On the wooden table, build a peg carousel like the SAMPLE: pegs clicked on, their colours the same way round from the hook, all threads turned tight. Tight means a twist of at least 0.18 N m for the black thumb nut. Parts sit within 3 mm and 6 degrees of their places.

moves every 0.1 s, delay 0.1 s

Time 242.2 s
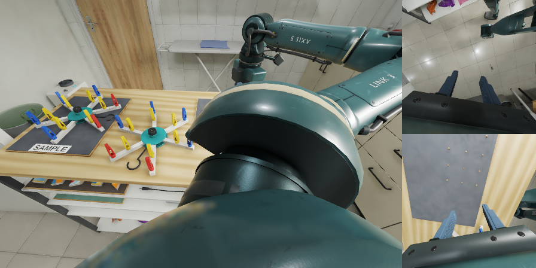C545 R540578362500600500531500405060e594527309 L409578183500600501580500440050e432536112 E435545

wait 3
R497494500500496500486 L503502512500500500460
R492490500500490500500 L507505526501500499460
R481496499500479500500 L511508540502500498460
R471504498500469500500e491508522 L513510550504500497461
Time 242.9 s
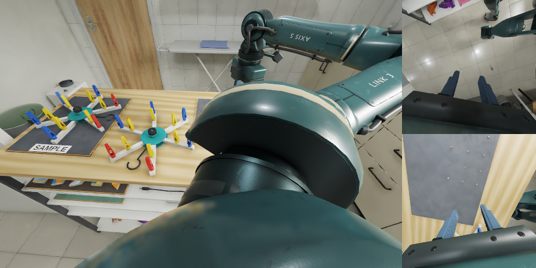C545 R539576362500600500538500407048e593527311 L411579189501600501580500440039e428532115 E435545

R467509497500463500500e488510526 L514511554504501497500e468466541
R466510497500461500500e485507527 L515511555504502498500
R466510497501461500500e483506527 L515511556505508498500
R465510497501461500500e482507527 L515511557506515498500
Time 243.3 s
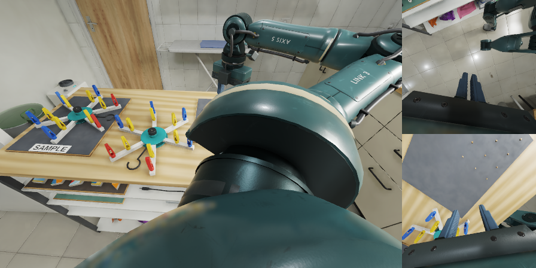C545 R524579361500600500583500444046e587530324 L418584213505600506578500437000e411516139 E435545

R466509497500462500500e480507527 L515511556506516499500
R466509497500461500500e477506527 L515511556506514499500
R466509498500461500500e477508526 L515510556505512499500
R465510497500461500500 L515510556505510498500
